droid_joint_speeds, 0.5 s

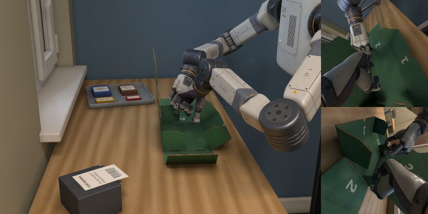R joints 35 51 -59 118 54 -42 -44, 482 -109 45, 53 3 -85, -2 100 2, 0, tips 17 37 106, 19 50 108, 6 45 62, -11 43 56, -22 42 50. L joints 46 37 -67 120 49 -63 -6, 439 21 69, 20 4 -98, -25 97 -1, 18, tips 17 -24 106, 17 -70 107, 6 -43 74, -10 -40 66, -22 -39 60. Torso joints 740. Base. Camera 620 1270 579, -6 -94 -35, -100 7 0

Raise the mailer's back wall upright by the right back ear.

[0.00, 0.01, 0.01, 0.02, -0.01, 0.00, 0.01, 1.00, -0.001, -0.002, 0.002, 0.000, -0.002, 0.000, 0.000, 0.000, 0.000, 0.000, 0.000, 0.000, 0.000, 0.000, 0.000, 0.00, 0.00, 0.00, 0.01, 0.00, -0.01, 0.01, 0.81, 0.000, 0.000, 0.000, 0.000, 0.000, 0.000, 0.000, 0.000, 0.000, 0.000, 0.000, 0.000, 0.000, 0.000, 0.000, 0.000, 0.000, 0.000, 0.000]
